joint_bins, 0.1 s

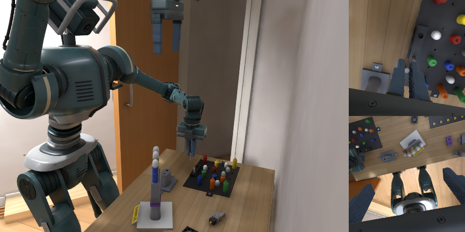R joints 152 9 -124 71 -28 98 -133, 413 -50 533, 0 0 -100, 0 -100 0, 110. L joints 47 48 -58 112 63 -97 -34, 408 218 95, 1 0 -100, 100 3 1, 8. Torso joints 440. Base. Camera 722 -747 596, -36 88 -32, 92 38 3

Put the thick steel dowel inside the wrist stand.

128 128 128 128 128 128 128 255 129 119 125 133 126 122 139 0 128 128 128 128
